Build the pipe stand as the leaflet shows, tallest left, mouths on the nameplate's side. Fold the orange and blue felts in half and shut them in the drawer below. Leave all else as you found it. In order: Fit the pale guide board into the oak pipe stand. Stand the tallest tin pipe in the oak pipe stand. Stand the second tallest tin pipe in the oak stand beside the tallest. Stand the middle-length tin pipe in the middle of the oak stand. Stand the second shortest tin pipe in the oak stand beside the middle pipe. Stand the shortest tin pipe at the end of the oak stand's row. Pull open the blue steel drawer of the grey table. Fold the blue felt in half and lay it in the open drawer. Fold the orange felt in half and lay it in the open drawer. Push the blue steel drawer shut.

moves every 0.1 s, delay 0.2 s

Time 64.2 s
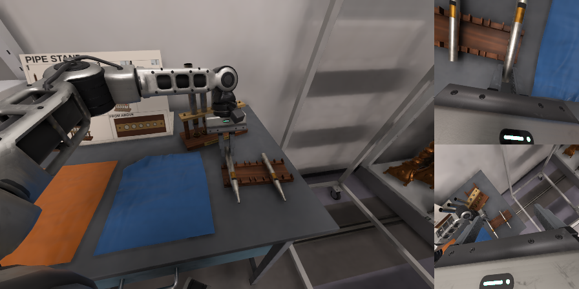C539 R557481310517582554595500470110e593477241 L509579332507597477401505490017e439522316

L502456522525495508500
L502457522526495509500
L502459523526494509500e517467489
L502460523527494509500e517468487
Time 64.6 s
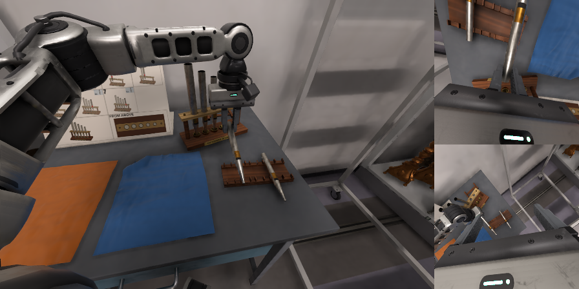C539 R557481310517582554595500470110e592476241 L510560340497600509401499484017e444507313

L502461522527494508500e517473487
L502463522526494508500e518478488
L501466522526494509500e519481488
L501467521527494509500e520483488
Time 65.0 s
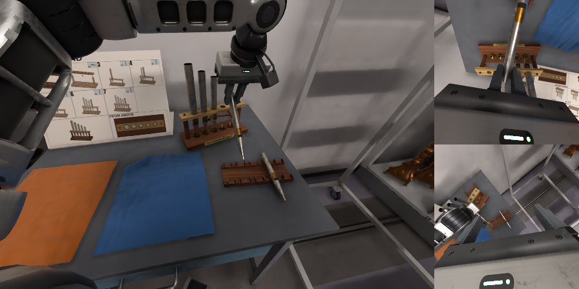C539 R557481310517582554595500470110e592476241 L511540351481584550404495472017e451495308

L502467520527494509500
L502468520526495508500
L500470524526495508500
L496474527525495508500
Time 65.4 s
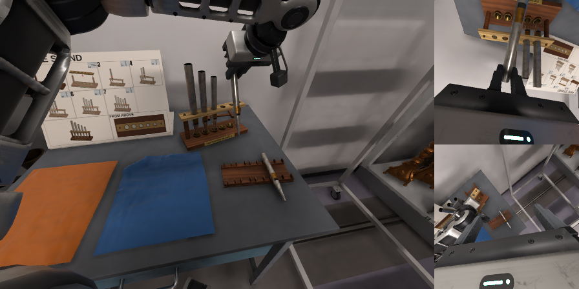C539 R557481310517582554595500470110e592477241 L512526360466555576408496461017e460489303

L491484531518496506500
L487496533510498503500
L487503529504499502500
L490505521
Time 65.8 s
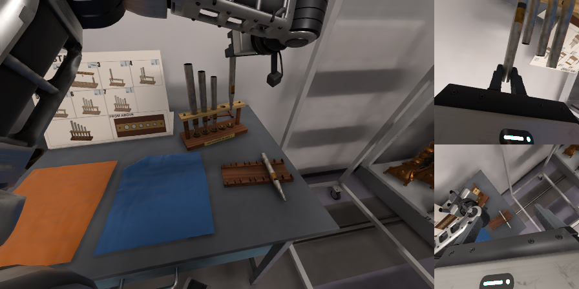C539 R557481310517582554595500470110e592477241 L509518372457530585411499455017e465491303

L495503510
hold
L500500500
hold
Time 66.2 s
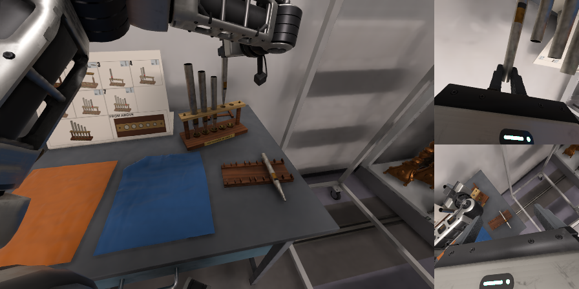C539 R557481310517582554595500470110e592477241 L506520379456528586411499455017e464493305

L500502500
L500511499500500499500e501501500
L499521499501500499500
L499527499
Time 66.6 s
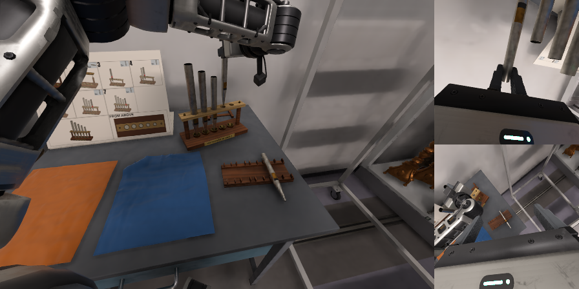C539 R557481310517582554595500470110e592477241 L506522379457528586411500455017e464493305

L499531500
L500532500
L500531500
L501527499
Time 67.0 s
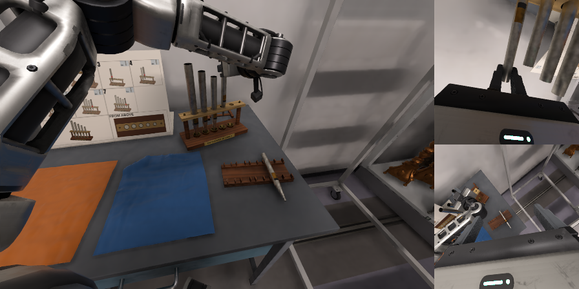C539 R557481310517582554595500470110e592476241 L505535379457527586411500455017e465498307

L500523499
L500517500e504506502
L500512500500500500510
L501506500500500500505
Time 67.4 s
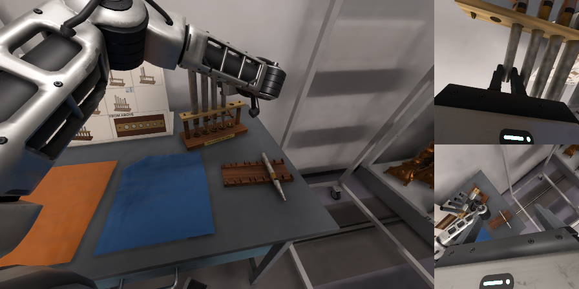C539 R557481310517582554595500470110e592477241 L505545379457527586411500455017e466503309

L500503500
hold
hold
hold
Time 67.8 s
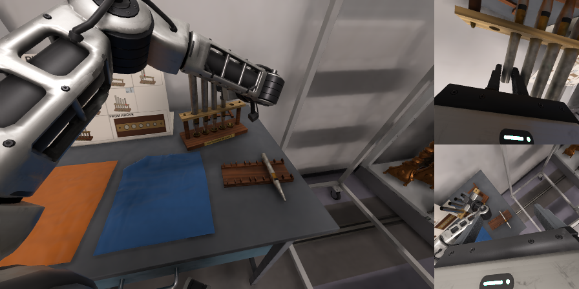C539 R557481310517582554595500470110e592477241 L506547379457527586411500455022e467504310

hold
L504496491499500500500
L509492481499500500504
L516491471497500499500
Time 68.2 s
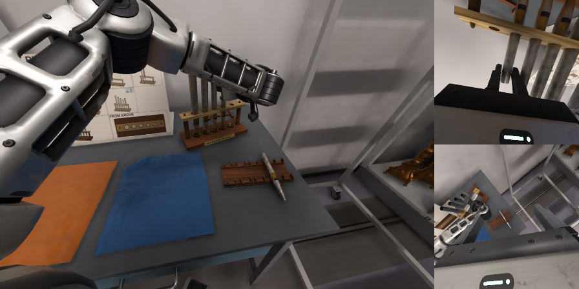C539 R557481310517582554595500470110e593477240 L506546378457528586411500455022e467503309

L520495466493500498500
L520504470484501497500
L518515477475502495500
L517520482471502494500
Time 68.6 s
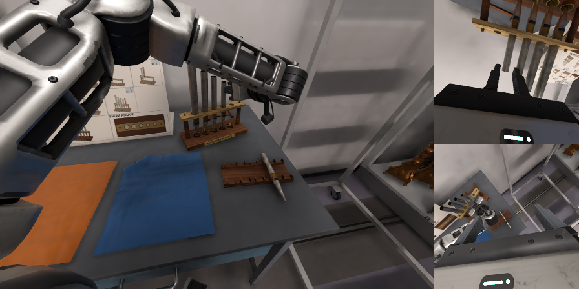C539 R557481310517582554595500470110e592477241 L515545363459544580410496457026e469500307

L517521483470503493500e501507503
L518520483471503492500
L518519482471504492500
L517519482472505492500
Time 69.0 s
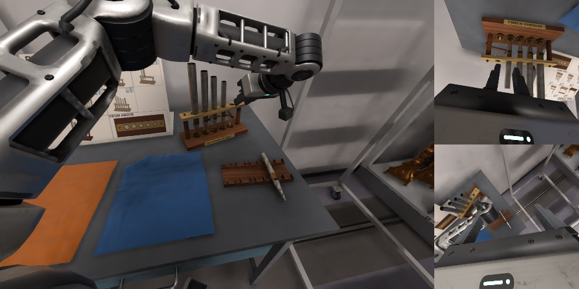C539 R557481310517582554595500470110e592477241 L521553357467575558408488463026e470503309

L517518482472505491500
L518517481472505490500
L518517481473506489500
L518516481473506488500
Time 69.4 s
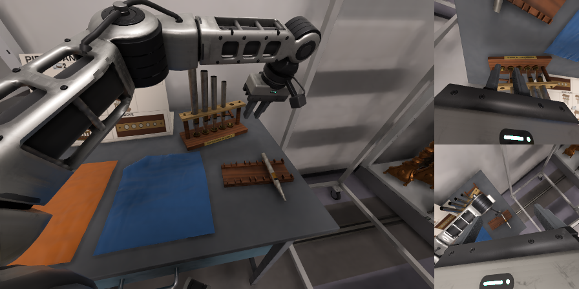C539 R557481310517582554595500470110e592476241 L529561348482596522404487476026e472511311

L518516481474506487500
L517523481476505488500
L514531482480505490500
L509532487488503494500e505521502
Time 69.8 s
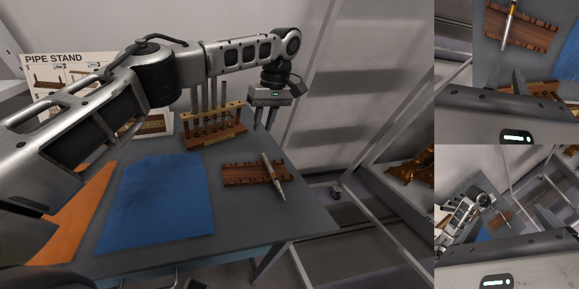C539 R557481310517582554595500470110e592476241 L537569340500599484401498488026e475522312

L504526493495501498500
L501514497
L500505500500500500500
L500500501
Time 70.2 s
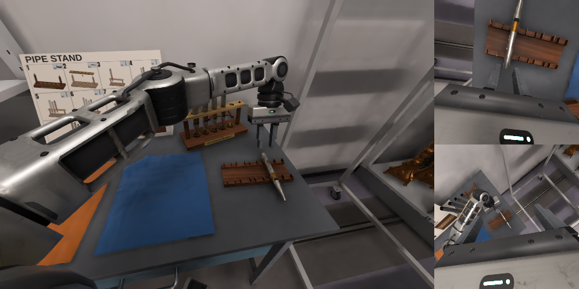C539 R557481310517582554595500470110e592477241 L539580336505596472400502491026e476529312

hold
hold
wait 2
L500507498
L500514496500500501500
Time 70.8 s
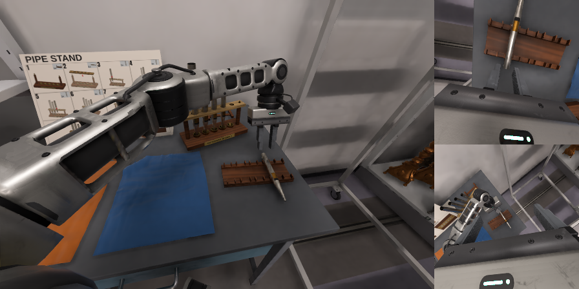C539 R557481310517582554595500470110e592477241 L539580336505596472400502491026e476529312

L500517496
L501516496
L500515496
L500513496
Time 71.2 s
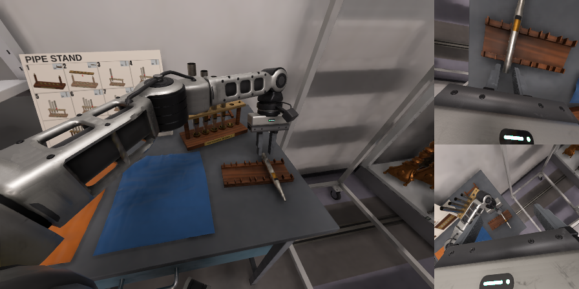C539 R557481310517582554595500470110e592477241 L540587335504596472400501491026e475533313

L500507498
hold
hold
L500500500500500500486
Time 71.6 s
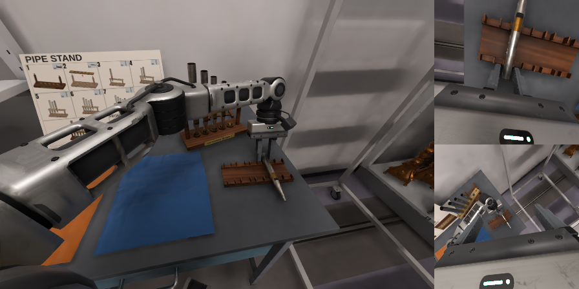C539 R557481310517582554595500470110e592477241 L540590334504596472400501491026e475534313

hold
hold
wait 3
L501488500
L501475501501500501500
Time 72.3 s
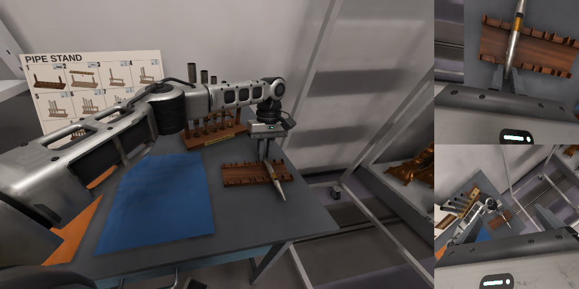C539 R557481310517582554595500470110e592477241 L540590334504596472400501491016e475534313

L499465503504499502500e499476499
L497461507508498503500
L493458514515497505500
L491457519521496506500
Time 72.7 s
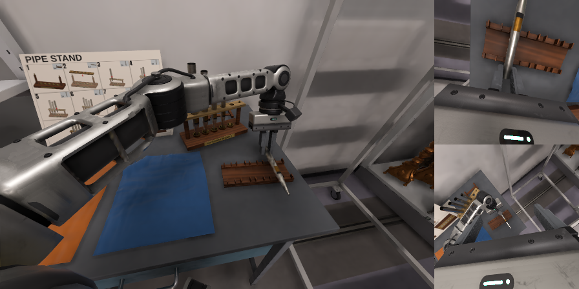C539 R557481310517582554595500470110e592477241 L539579335502597477401500490016e475526313

L489458522525495507500
L488459524527495508500
L488461524527495508500e499467490
L488462523526495508500
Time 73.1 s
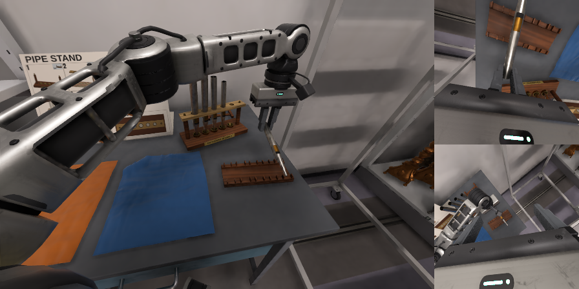C539 R557481310517582554595500470110e592477241 L535560343494599509402495482016e472512311

L488463523526494508500
L488465523527494508500
L488467523527495509500
L488468522527495509500
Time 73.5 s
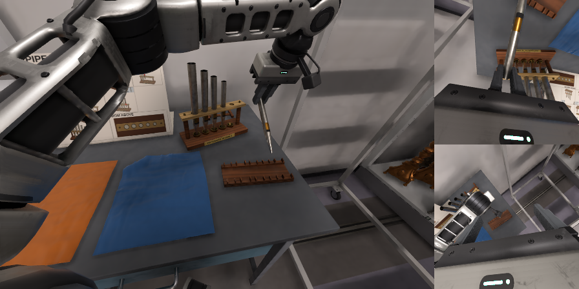C539 R557481310517582554595500470110e592476241 L530544353480586546404493471016e472500306

L489469521527495508500
L488469521527495508500e506488491
L486471524526495508500e506491492
L484475528523495507500
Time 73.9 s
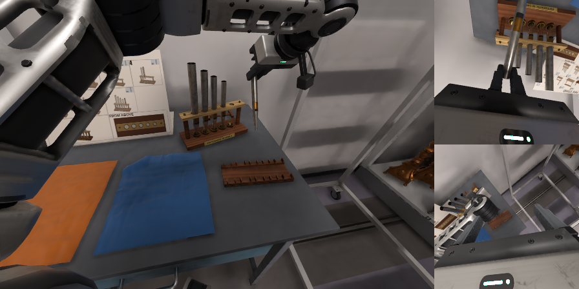C539 R557481310517582554595500470110e592476241 L525529363466557574408495462016e475495302

L482486532517497505500
L483497533510498503500
L486503528
L490505520
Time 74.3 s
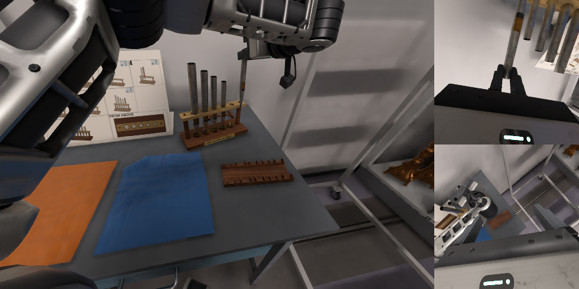C539 R557481310517582554595500470110e592476241 L517521377456528585411500455016e475496303

L494503511
hold
hold
hold
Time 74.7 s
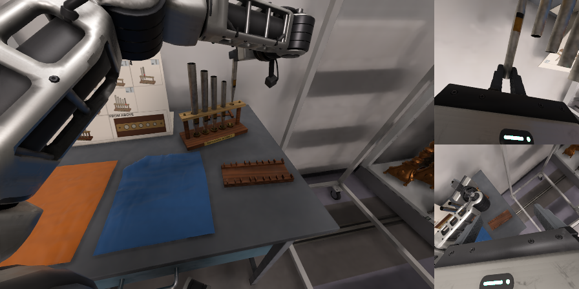C539 R557481310517582554595500470110e592476240 L514522383456527586411500454016e474498304

hold
L499511500
L499522500500501499500
L499530500
L500531500e503510504
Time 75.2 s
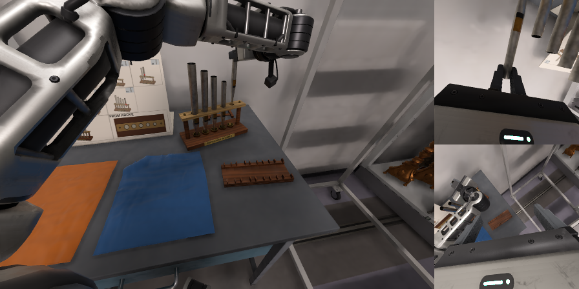C539 R557481310517582554595500470110e592476241 L514526383456528586411500455016e473500305

L500532500
L500531500
L500529500
L500524500
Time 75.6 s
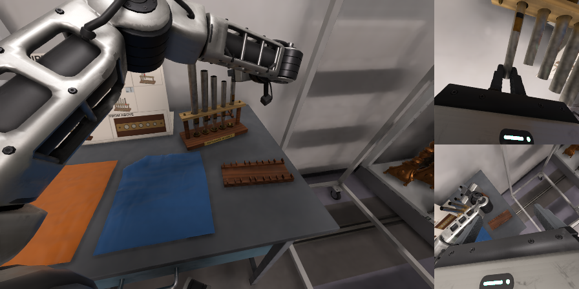C539 R557481310517582554595500470110e592476241 L514539383457528586411500455016e474505308

L500518499e500514506
L500512500500500500510e498513506
L500506500500500500505
L500502500
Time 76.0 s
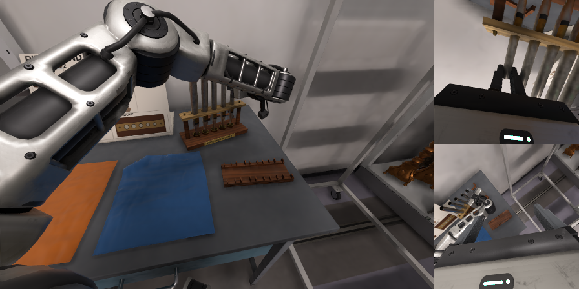C539 R557481310517582554595500470110e592476241 L514549383457528586411501455026e474511310

hold
hold
hold
hold
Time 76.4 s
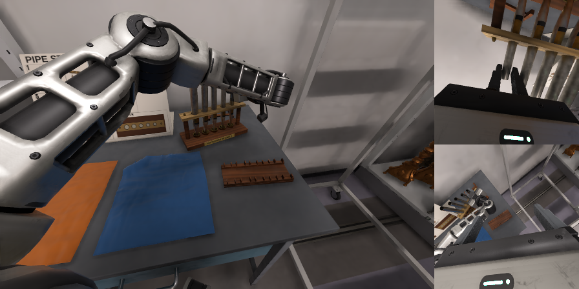C539 R557481310517582554595500470110e592477241 L514550383457528586411500455021e474511310

hold
hold
hold
hold
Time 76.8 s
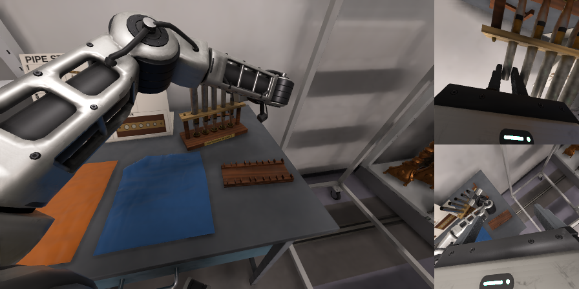C539 R557481310517582554595500470110e592477241 L514550383457528586411500455021e474511310

L504496491
L509492481500499501500
L513489471
L513489464
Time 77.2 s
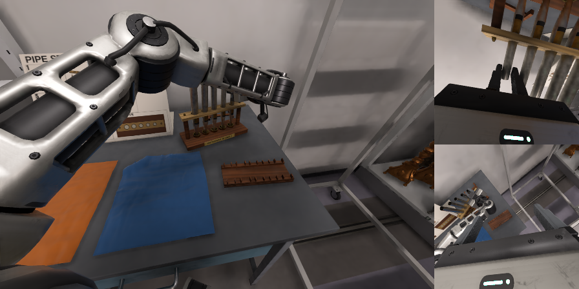C539 R557481310517582554595500470110e593477240 L515549380457528586411500455021e475510309

L505487457
L494485452e490477494
L487483450e488470490
L485484451500500500500e492463482
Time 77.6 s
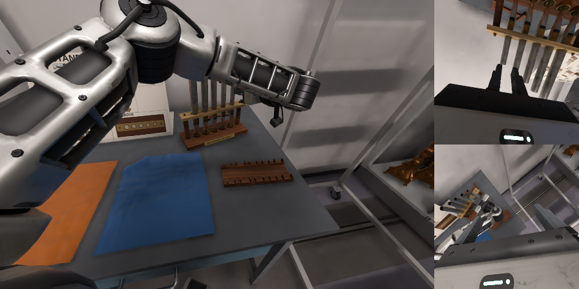C539 R557481310517582554595500470110e592477241 L518543361457527586411500455021e474502306

L484486454e497460475
L485487457e500461470
L488490466e502469472
L492493477e502479479
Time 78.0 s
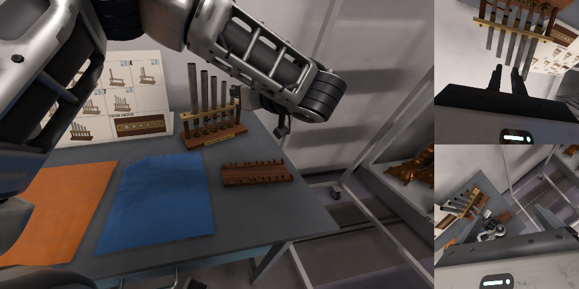C539 R557481310517582554595500470110e592477241 L512537343457527586410500456021e472486297

L496497488e501489488
hold
hold
hold
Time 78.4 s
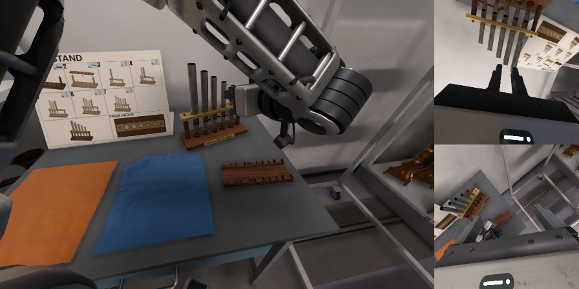C539 R557481310517582554595500470110e592477241 L509534334457527586411500455021e472480291

hold
B500500504
B500500512
B500500521
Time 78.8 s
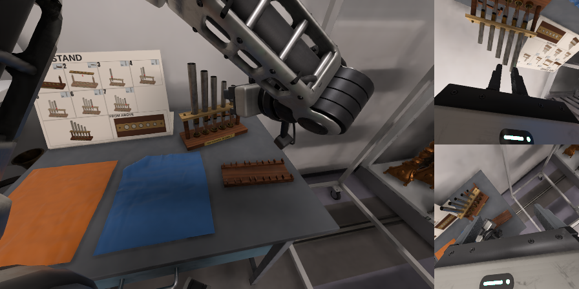C539 R557481310517582554595500470110e592477241 L509534334457527586411500455021e472480291

L499500500 B500500529
R499500501 B500500537
B500500545
L499500501 B500500552
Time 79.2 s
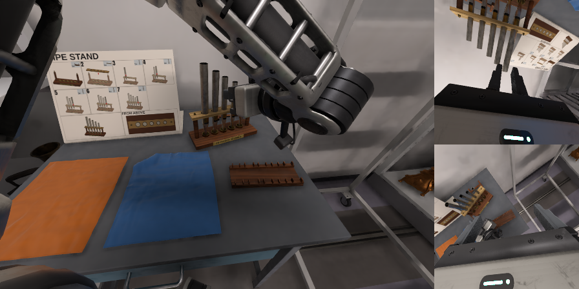C539 R557481310517582554595500470110e592476241 L509534334457527586411500455021e472480291

B500500559
L499500500500499500500 B500500564
R499500500 B500500569
B500500573
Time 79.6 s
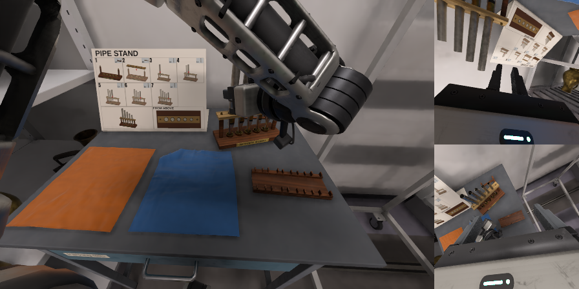C539 R557481310517582554595500470110e592476241 L509534334456527586411500455021e472480291

B500500577
B500500579
B500500581
B500500582
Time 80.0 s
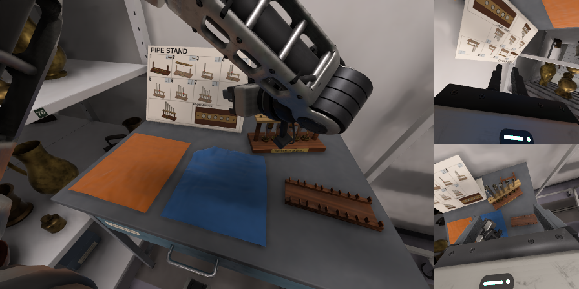C539 R557481310517582554595500470110e592476241 L509534334456527585411500454021e472480291

B500500581
B500500580
B500500578
B500500575
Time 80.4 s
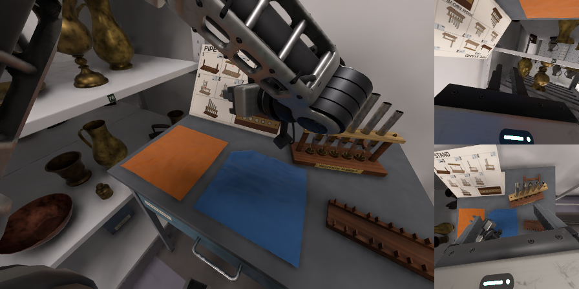C539 R557481310517582554595500470110e592476241 L509534334456527586411500454021e472480291

B500500571
B500500566
B500500561
B500500555
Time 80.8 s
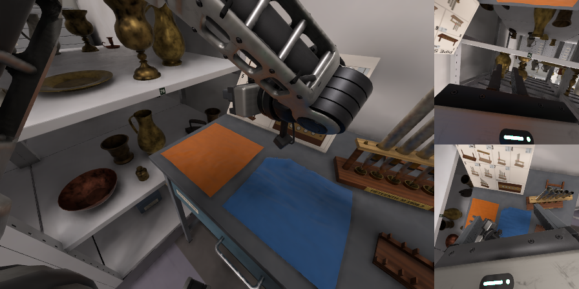C539 R557481310517582554595500470110e592476241 L509534334456527586411500454021e472480291

B500500548
B500500541
R501500499 B500500533
L501500500 B500500525
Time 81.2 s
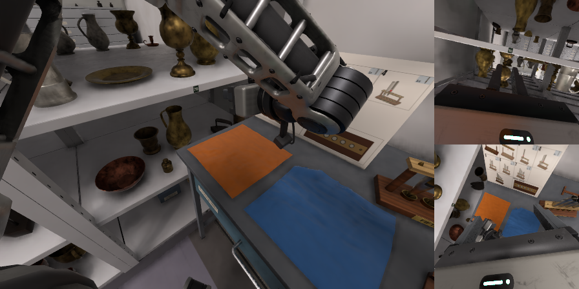C539 R557481310517582554595500470110e592476241 L509534334456527586411500454021e472480291

B500500516
R501500500 L501500500500501500500 B500500508
B497500497
B489500482
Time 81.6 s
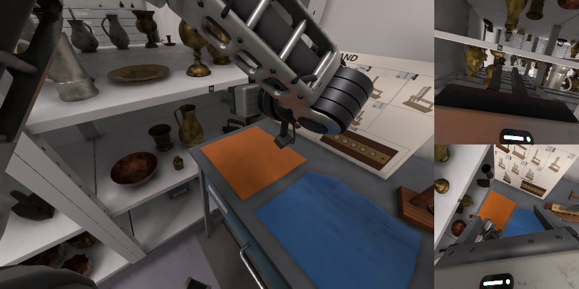C539 R557481310517582554595500470110e592476241 L509534334456527586411500455021e472480291

B479501466
R501499497 L501498497 B470501453
L501499498 B463502442
B459502434
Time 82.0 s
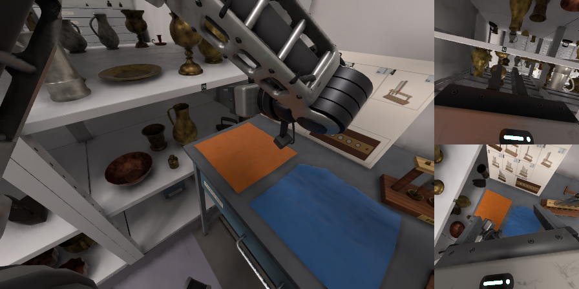C539 R557481310517582554595500470110e593477240 L509534334457527586411500455021e472480290

R500499498 B457503430
L500500500 B457503430
L500500500 B459503434
B463502442
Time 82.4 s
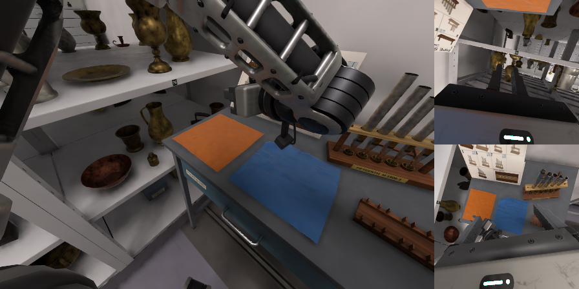C539 R557481309517582554595500470110e593477240 L509534334457527586411500455021e473480291

B470501452
R499501502 B479501465
B489501481
R499501503 L499501502
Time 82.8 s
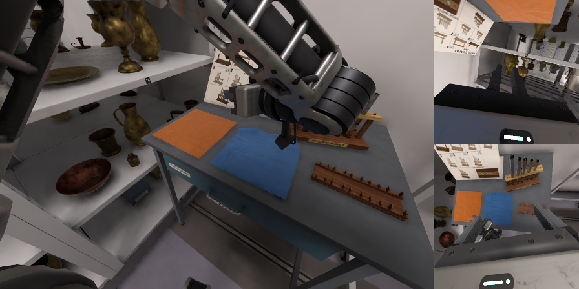C539 R557481309517582554595500470110e593477241 L510534334457527586411500455021e473480291

L498501502
L499500501
hold
hold
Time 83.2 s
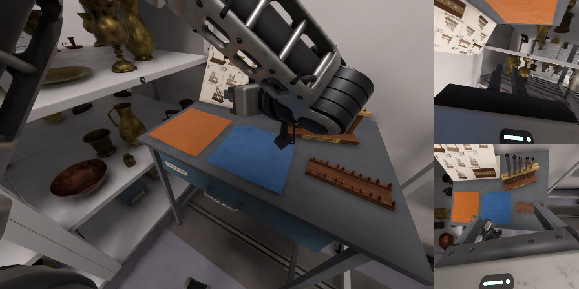C539 R557481310517582554595500470110e593477240 L509534334457527586411500455021e472480291

R499500500
hold
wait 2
L498502502501497494535e500497497
L496504504501493487500e499495495
